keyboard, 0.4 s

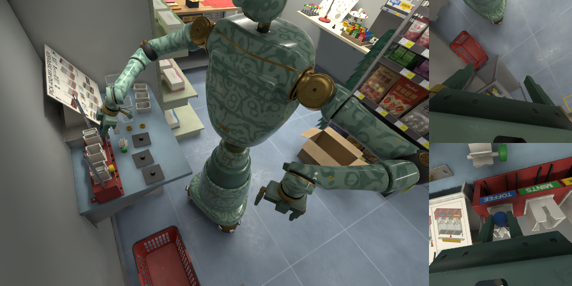R -441 769 655, -44 87 -23, 47 1 -88, 28. L 269 655 274, -1 100 0, 92 1 -39, 110. Base. Camera 1680, 8 77 63, 99 -10 0

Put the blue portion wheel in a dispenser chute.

R> f18 x10
